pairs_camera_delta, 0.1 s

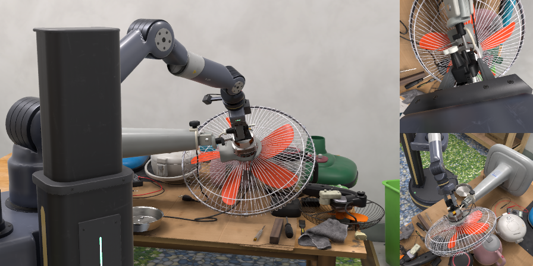R 128 -15 1840, 18 62 76, -9 -76 64, 52. Camera 683, 1 -98 -22

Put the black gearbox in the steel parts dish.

position x=+0 y=+0 z=-2 rotation rx=+0.0 ry=+0.1 rz=+0.0 grip=-10
